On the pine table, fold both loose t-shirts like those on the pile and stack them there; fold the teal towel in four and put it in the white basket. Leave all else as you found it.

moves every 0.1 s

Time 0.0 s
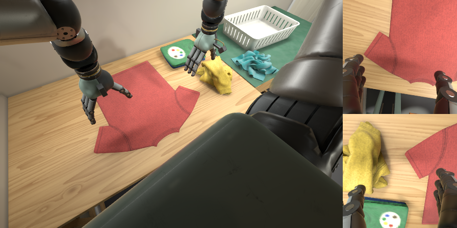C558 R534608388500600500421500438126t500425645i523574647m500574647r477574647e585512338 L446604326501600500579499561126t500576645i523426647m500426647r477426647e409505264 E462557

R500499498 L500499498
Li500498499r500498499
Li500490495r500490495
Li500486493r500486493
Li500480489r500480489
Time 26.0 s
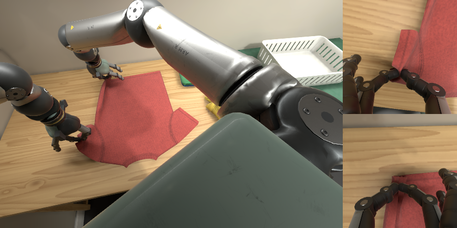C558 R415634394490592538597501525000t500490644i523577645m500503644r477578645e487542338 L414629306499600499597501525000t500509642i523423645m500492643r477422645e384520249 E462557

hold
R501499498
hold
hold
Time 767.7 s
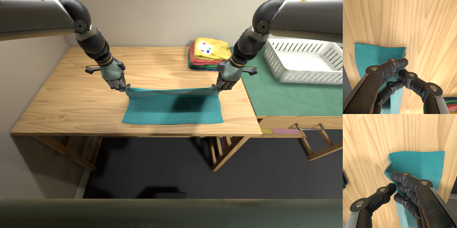C556 R552615367486598516498516401001t500485643i523494643m500503648r477494644e609524300 L447615368514598516501484599000t500506643i523505643m500488648r477503643e390523302 E500555

R500504480 L500505480498500500500e495499496
R499506481498500499500 L499506480
R500509481 L499508481499500501500
R500511482 L500511483498500501500
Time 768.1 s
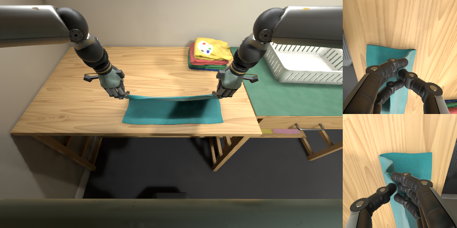C556 R552618359487598514498514401001t500485643i523494643m500503648r477494644e612524299 L447618360514598514501485599000t500506643i523505643m500488648r477503643e387523300 E500555

R500512483499500500500 L500512484
R500512485498500499500 L500512485499500500500
R500512486 L500512485499500500500
R499511488499500500500 L500512488499500501500
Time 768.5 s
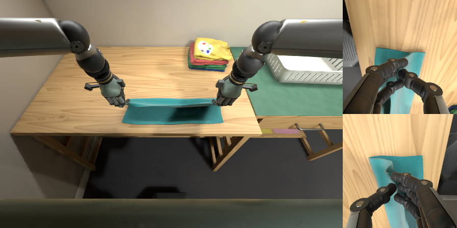C556 R552623353488598512498512401001t500485643i523494643m500503648r477494644e613527298 L447623354513598512501487599000t500506643i523505643m500488648r477503643e385526300 E500555

R500511489499500500500 L500511489499500501500
R500512490499500499500 L501512490
R500512491499500499500 L500512491499500500500
R499512491 L499512491498500501500
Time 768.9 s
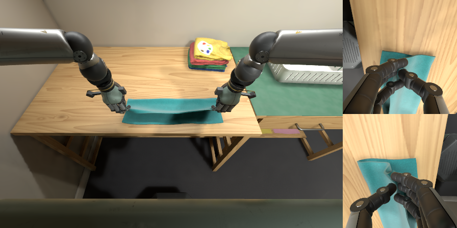C556 R552629348489599511498510401001t500485643i523494643m500503648r477494644e614529298 L447630350512599511501489599000t500506643i523505643m500488648r477503643e384528300 E500555

R500512491499500500500 L500512492
R500512492498500499500 L500512492
R500511492 L500511492499500500500
R500506495
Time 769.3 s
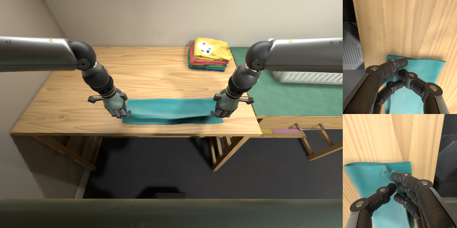C556 R552635345490599508498508400001t500485643i523494643m500503648r477494644e614532299 L447635346511599509501491600000t500506643i523505643m500488648r477503643e384531301 E500555

R500501498 L500501498
L500499499
hold
R500500498 L500500499
R501504496499500499500 L500504497499500502500
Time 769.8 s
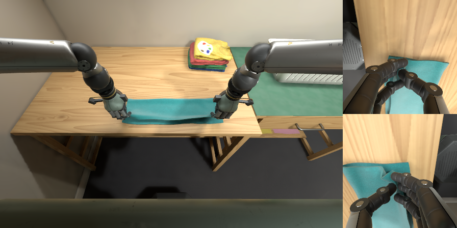C556 R552636344490599508498508400001t500485643i523494643m500503648r477494644e614532299 L447636346511599508501491600000t500506643i523505643m500488648r477503643e384531301 E500555

R501508494498500498500 L499509495498500503500e508500507
R501509495498500498500e491500507 L500509495498500503500
R500508496498500498500e491499507 L500507496498500502500m500511496
R500504497t500505499i500504501m500495496r500504501e494502505 L500504497498500501500t500496498i500496501m500508497r500496501
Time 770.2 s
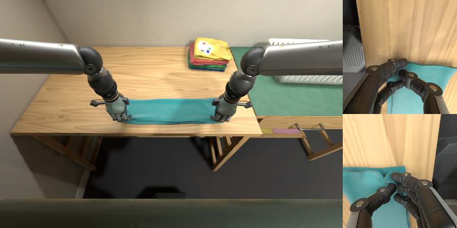C556 R552639343492600505498505400001t500485643i523494643m500503648r477494644e611532301 L446639344507600505501494600000t500506643i523505643m500488648r477503643e387532304 E500555

R500501498498500499500t500504501i500512503m500502498r500512503 L500502498498500501500t500500501i500491503m500506498r500492503
R501500499t500499502i500520503m500510498r500517502 Lt500507502i500484503m500500499r500485504
Rt500496503m500512499r500519502 Lt500512502i500481502m500497498r500482503
Rt500495502i500513501m500512499r500516501 Lt500513502i500486501m500496498r500481502
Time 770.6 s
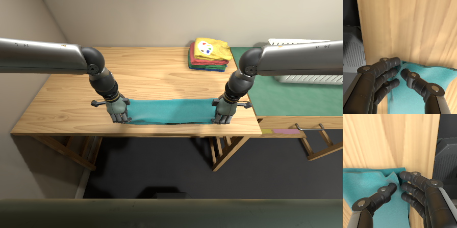C556 R552640342493600504498503400011t500484644i523511646m500513646r477511646e610533302 L447640344506600504501496600009t500513644i523489646m500486647r477491646e389532305 E500555

Rm500506500r500508501 Lt500512501m500496498r500483501
Rt500497501 Lt500506500m500497499r500487501
Rt500496500i500503500r500501500 Lt500502500i500498500m500497500r500489501
Rt500494500i500504500m500502500r500503500 Lt500501500i500497500m500496500r500490501
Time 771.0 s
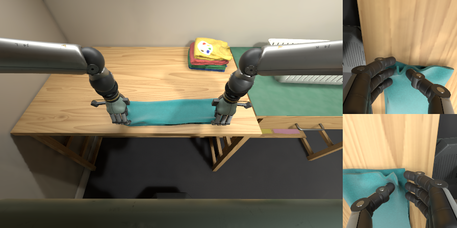C556 R552640342493600504498503400019t500481645i523516647m500517646r477516646e611533302 L447640344506600504501496600022t500520645i523483647m500481646r477479646e389532305 E500555

Rt500496500i500503500
Rt500499500
Lr500496501
Lt500497499i500502499r500498500
Rt500501500 Lt500493498i500504499m500503500r500502500
Lt500489496i500506498m500505499r500505499
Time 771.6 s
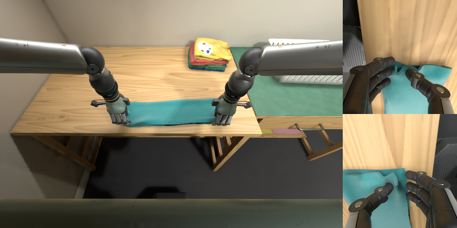C556 R552640342493600504498504400023t500479645i523519647m500519646r477519647e611533302 L447640344506600504501496600024t500519645i523482646m500478646r477476646e389532305 E500555

Lt500490496m500506499r500505499
Lt500493498i500504499
Lt500499500i500501500m500502500r500501500
Lt500502502i500500501r500500501
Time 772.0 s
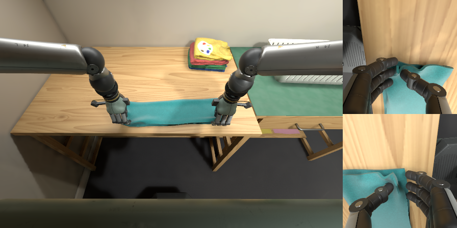C556 R552640342493600504498504400022t500479645i523519647m500519646r477519647e611533302 L446640344506600504501496600009t500510642i523487645m500483645r477481645e389532305 E500555

Lt500504502i500499501m500499500r500499501
R500499499498500500500 L500497499498500499500t500504502i500499501m500499501
R501498498496499500500 L500495498496500499500r500499501
R502499495496499500500 L499496494495500501500
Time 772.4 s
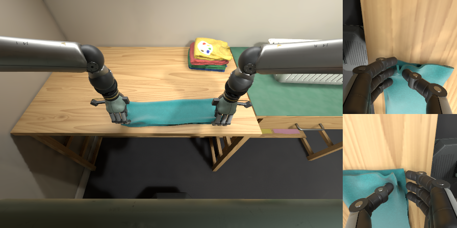C556 R552640342493600500499500400022t500479645i523519647m500519646r477519647e610533303 L446639344507600500501500600014t500513644i523486646m500481646r477480646e389532305 E500555

R503500492496500499500 L499499490495500502500t500507502i500496501r500502501
R504500488496500499500 L500500486t500507501i500495501r500501501
R503499489 L500500487498500500500
R501499494 L499499492
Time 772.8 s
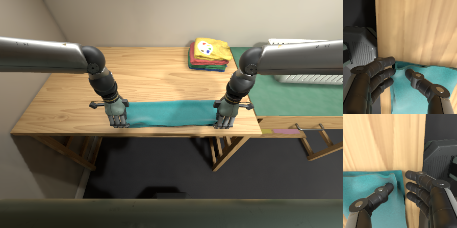C556 R554640338494600496499496400022t500479645i523519647m500519646r477519647e610533302 L446639339506600495501505600020t500519645i523482647m500481647r477481647e389532305 E500555

hold
hold
Lm500499500
hold
hold
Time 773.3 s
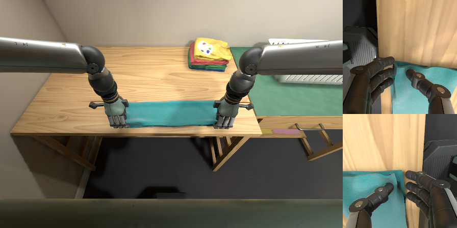C556 R553640338494600496499495400022t500479645i523519647m500519646r477519647e610533302 L446639339506600495501505600022t500520645i523482647m500481647r477481647e389532304 E500555

R500498497t500500499 L500499496
R501496494499501499500 L500498492500500501500
R502496490 L500498488
R502498486 L500500485
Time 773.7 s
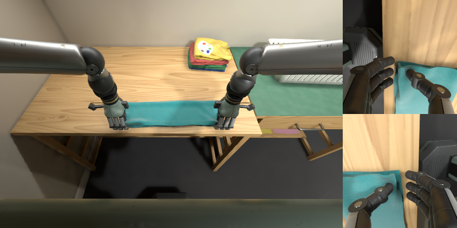C556 R554639336495600495498495400022t500479644i523519647m500519646r477519647e611532302 L446639336505600495501505600022t500520645i523482647m500481647r477481647e388531304 E500555

R503500485 L499500484
R503500485t500499500i500501500m500501500r500501500 L499499484t500501500i500499500r500499499
R502496486501500501500t500499501 L499495486501500499500
R502491487502500502500t500498501i500502500m500502500r500502500 L499490487502500498500r500499500
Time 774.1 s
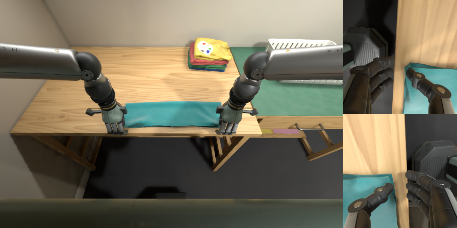C556 R555639330494600495498495400023t500479644i523519647m500519646r477520647e615533298 L446639329506600495501505600023t500521645i523481647m500481647r477481646e384532301 E500555

R501480492503500502500i500503500m500503500r500502500 L500480492503500498500t500503500i500497500m500497500r500497500
R500470497504500502500t500498500 L500471498503500498500
R500475500t500499500 L500476502503500498500m500498500
hold
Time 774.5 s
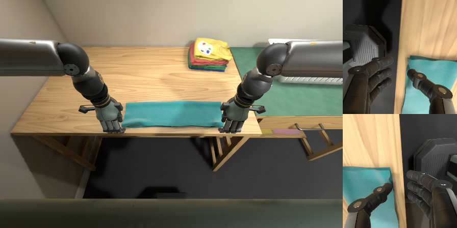C555 R555629328491600500499500400028t500477645i523522647m500522646r477521647e619529293 L445629329509600500501500600027t500523645i523478647m500478647r477478646e380528296 E500555

R500499500500500500500 L500499500
hold
Lt500501500i500499500m500499500r500499500
R501498498 L500498500500504500500
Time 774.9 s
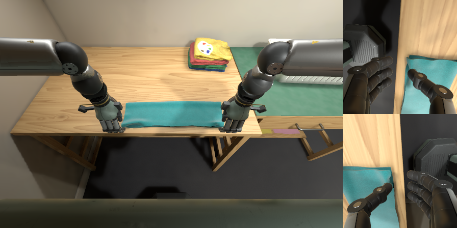C556 R555629328491600500499500400028t500477645i523522647m500522646r477522647e620529293 L445629328509600500501500600028t500524645i523478647m500478647r477478646e380528296 E500555

R503497498t500499500r500501500 L500498503500509500500e504496503
R504496499501500501500 L500498506501511500500t500501500i500499500m500499500r500499500
R505496499 L500497507501512500500
R505496498501500500500 L499497506501513500500t500502500i500498500m500498500r500498500
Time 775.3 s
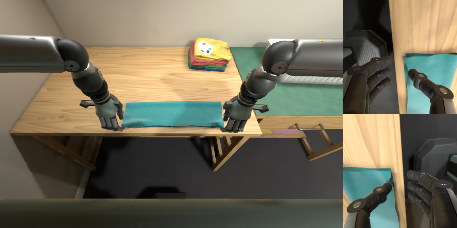C556 R557628328491600501499501400029t500476645i523522647m500522646r477522647e621529291 L445628331509600499517499599030t500525645i523477647m500477647r477477646e381527297 E500555

R505496498501500500500 L499497506501513501500t500501500i500499500m500499500r500499500
R505496498i500501500 L499497507501513501500t500502500i500498500m500498500r500498500
R506496498501500500500e503496495 L500497507501514500500t500501500i500499500m500499500r500499500
R506496498 L500497507501515500500t500503500i500497500m500497500r500498500
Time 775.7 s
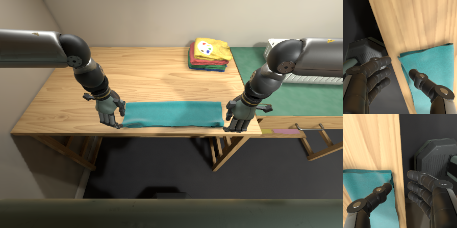C556 R559626328491600502499502400029t500476645i523523647m500522646r477522647e623528288 L445627334508600499537498593033t500526645i523475647m500475647r477475647e383525298 E500555

R506495498501500500500m500501500 L499497508501516500500t500501500i500499500m500499500r500499500
R506495498501500501500t500499500r500501500 L499497508501516500500t500503500i500497500m500497500r500497500e505494503
R507495498501500501500 L499497508502516500500t500501500i500500499m500499500r500499500e506494503
R507495497501500500500i500501500m500501500 L500497508502517500500t500503500i500497500m500497500r500497500e506496504
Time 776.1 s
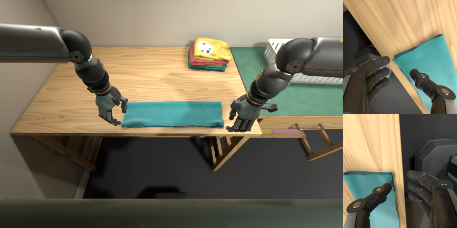C556 R562625327490599503498503400030t500476645i523523647m500523646r477523647e626528284 L445626338508600499555496583037t500528645i523473647m500473647r477473647e385523299 E500555

R507495497501500500500 L499498509501517500500t500501500i500499500m500499500r500499500e507497505
R507495498501500500500t500499500r500501500 L499499509501517500500t500504500i500496500m500497500r500497500
R507495498501500500500 L499499508501518500500t500501500i500499500m500500499r500499500
R507495498501500501500m500501500 L499500507501517500500t500503500i500497500m500497500r500497500
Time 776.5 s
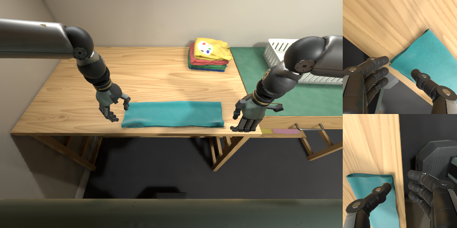C556 R565623327490599505499505400031t500475645i523524647m500524646r477524647e629528281 L445626342508600499578495563042t500531645i523471647m500471647r477471647e387522300 E500555

R508495498502500501500 L499501507502517500500t500501500i500499500m500499500r500499500e503508505
R508495497t500499500i500501500r500501500 L500503507502517500500t500503500i500497500m500496500r500497500e502510505
R507495497501500501500 L499504507501516500500t500501500i500499500m500499500r500499500
R507496498501500501500 L499504507501515500500t500504500i500497500m500497500r500497500
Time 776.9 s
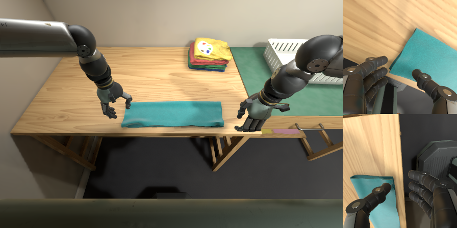C556 R569621326488599507498507400033t500474645i523525647m500524646r477525647e632529276 L445627346507600499591494541046t500532645i523469647m500469647r477469647e388524302 E500555

R507496498 L498504506501515500500t500501500i500499500m500499500r500499500
R506496498501500500500t500499500i500501500m500501500r500501500 L499504505501514500500t500503500i500497500m500497500r500497500
R505496498502500501500 L499504505501513500500t500501500i500499500m500499500r500499500
R506496498 L499504505501513500500t500503500i500497500m500497500r500497500
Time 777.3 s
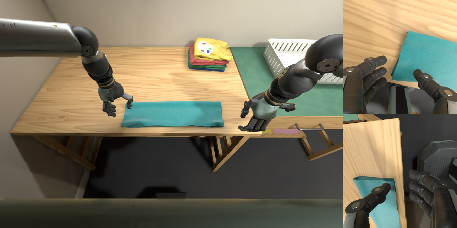C556 R571619325487599509498509400034t500473645i523525647m500525646r477525647e634531272 L444629349507600499598493520050t500534645i523467647m500467647r477467647e390524304 E500555

R506496498 L499504505501512500500t500501500i500499500m500499500r500499500e501509504
R505496498501500500500m500501500 L499504505501512500500t500503500i500497500m500497500r500497500e501509504
R505496498 L498504504501512500500i500498500m500498500r500498500e503506504
R504497498 L499501503501508500500
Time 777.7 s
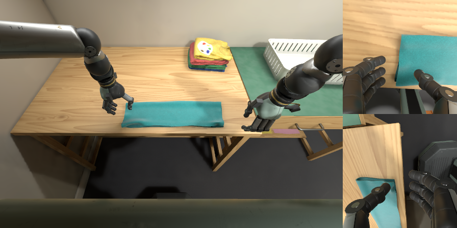C556 R574618325487599510498510401035t500473645i523526647m500526647r477526647e636532268 L444631351507600499600493501054t500536645i523465647m500465646r477465647e391527305 E500555

L500500501501503500500
hold
hold
L500505498
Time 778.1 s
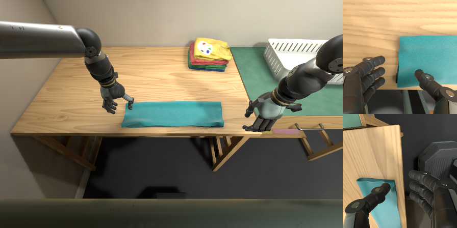C556 R575618325487599510498510401036t500473645i523526647m500526647r477526647e636532268 L444632352507600499600493498055t500537645i523464647m500464646r477464647e391527305 E500555

L500512498
L501515498
L501513499
L501513499501499500500
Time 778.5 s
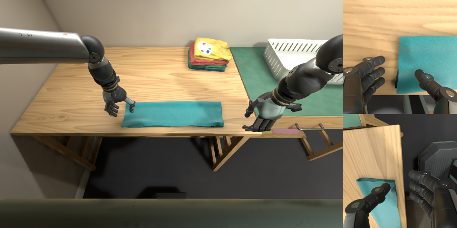C556 R575618325487599510498510401036t500473645i523526647m500526647r477526647e636532268 L444637352507600499600493498055t500537645i523464647m500464646r477464647e392530307 E500555

L501512499
L500507498
hold
hold
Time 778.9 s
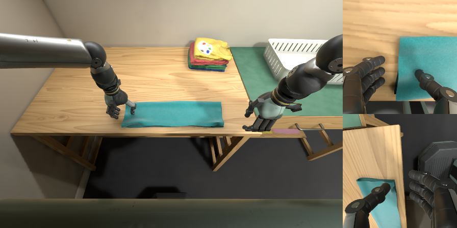C556 R575618325487599510498510401036t500473645i523526647m500526647r477526647e636532268 L444641351507600500600493499055t500537645i523464647m500464646r477464647e392532307 E500555

hold
L500501499
L500502500500501499500
L500503500
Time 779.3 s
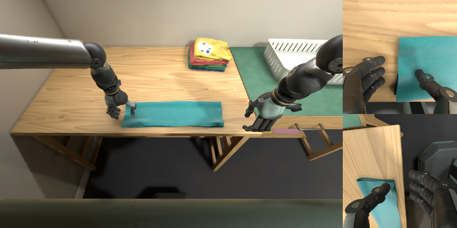C556 R574618325487599510498510401036t500473645i523526647m500526647r477526647e636532268 L445642352507600500600493499055t500537645i523464647m500464646r477464647e392533307 E500555

L500503499
L500503499
L500504499
Lt500501500
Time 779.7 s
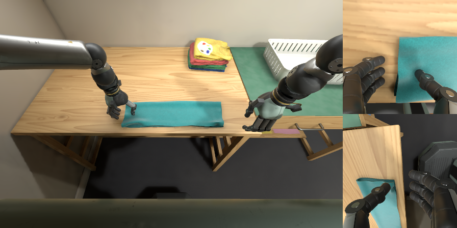C555 R574618325487599510498510401036t500473645i523526647m500526647r477526647e636532269 L445642352507600500600493498055t500537645i523464646m500464646r477464646e392533308 E500555

L500503499
Lt500499500
L502503499t500495500i500502500m500502500r500502500
L503503499500500499500t500491499i500505500m500505500r500505500
L503503499500500498500t500486497i500508499m500508499r500508499
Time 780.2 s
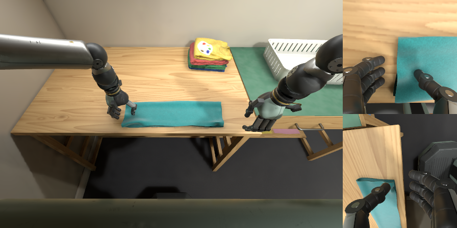C555 R575618325487599510498510401036t500473645i523526647m500526647r477526647e636532269 L445642352507600500600493498052t500534645i523465646m500465646r477465646e392533308 E500555

L502503499t500488498i500508499r500508499
L502503498500500498500t500487497i500509499m500508499r500509499
L502502498t500492499m500506500
L502502498t500491498i500507499m500507499r500507499
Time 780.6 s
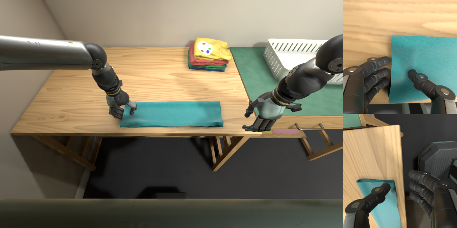C556 R574618325487599510498510401036t500473645i523526647m500526647r477526647e636532268 L446642352509600500600491498031t500522642i523474645m500473645r477474645e392534308 E500555

L502502498500500499500t500491498i500507499m500507499r500507499
L502503498t500491498i500506499m500507499r500507499
L502503498499500499500i500505500m500506500r500506500
L502502498499500499500t500493499i500505500m500505500r500505500
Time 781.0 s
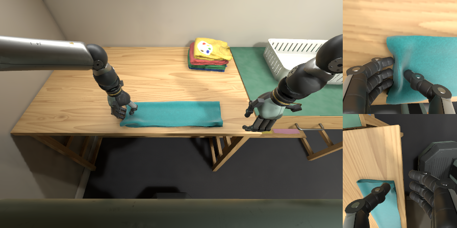C556 R574618325487599510498510401036t500473645i523526647m500526647r477526647e636532268 L448643352511599500599489498017t500515641i523481644m500481644r477481644e392534308 E500555

L501502499500500499500i500504500m500504500r500504500
L501503498500500499500t500494499i500504500m500505500r500504500
L501503498500500499500i500504500r500504500
L501503498500500499500t500495499i500504500m500505500r500504500
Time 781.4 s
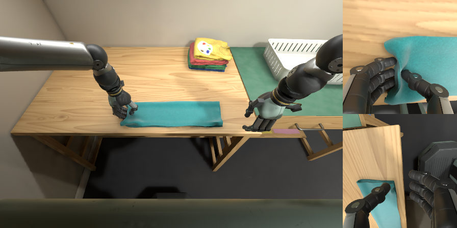C555 R574618325487599510498510401036t500473645i523526647m500526647r477526647e636532268 L449643352512599500599488498010t500511641i523484645m500484645r477485645e392535308 E500555

L502503498500500499500t500495499i500504500
L502503498t500495499m500505500r500503500
L503503498500500499500t500495499i500503499m500505499r500503499
L503503498t500494499i500503499m500506499r500503499
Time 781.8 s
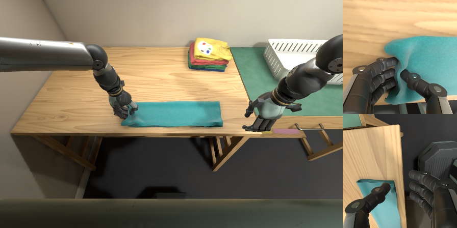C555 R575618325487599510498510401036t500473645i523526647m500526647r477526647e636532268 L450643352513599500599487498007t500509641i523487645m500485645r477488645e392535308 E500555

L503503498499500498500i500504499r500503499
hold
L502503499t500494498m500507499r500504499
L502503499500500499500m500508499
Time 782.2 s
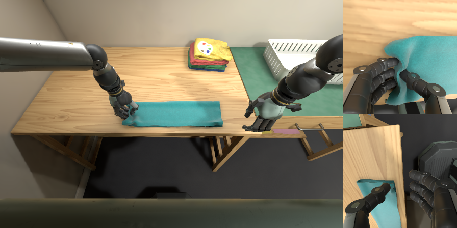C555 R575618325487599510498510401036t500473645i523526647m500526647r477526647e636532268 L451643352515599500599485499007t500508641i523489645m500484645r477489644e392535308 E500555

L501503498
Li500504499
hold
Lt500493497
L501503498m500508498
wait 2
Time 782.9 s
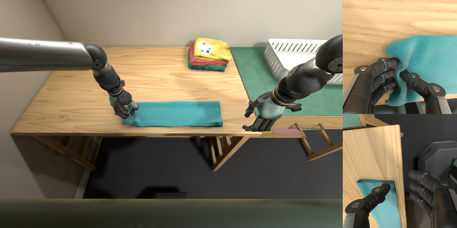C556 R575618325487599510498510401036t500473645i523526647m500526647r477526647e636532268 L451642352515599500599485499006t500509642i523490645m500485646r477490644e391535308 E500555

L500502498
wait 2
L501498498
L501493498
L502488499r500503500
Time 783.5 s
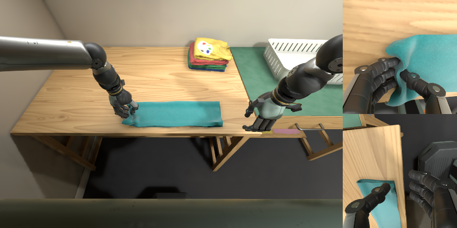C556 R575618325487599510498510401036t500473645i523526647m500526647r477526647e636532268 L451641351515599500599485499006t500509642i523490645m500485646r477490644e391535307 E500555

L502486499500500501500m500508498
L502485499
L503484499500500501500t500492497i500503499r500503499
L504484500500500501500
